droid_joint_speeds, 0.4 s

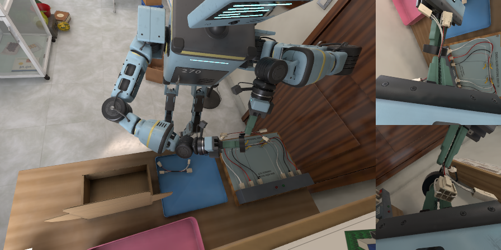R joints 87 26 -77 94 -143 -30 -43, 525 78 311, 16 87 46, 20 -49 85, 6. L joints 153 33 -101 117 -90 77 -31, 491 96 356, 53 -6 -85, -76 41 -50, 3. Torso joints 415. Base. Camera 772 -244 860, -50 21 -84, 8 98 19

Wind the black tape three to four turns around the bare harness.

[0.08, 0.02, -0.18, 0.06, 0.32, -0.08, 0.37, 0.73, 0.00, 0.00, 0.00, 0.00, 0.00, 0.00, 0.00, 1.00, 0.001, 0.000, 0.000, 0.000]
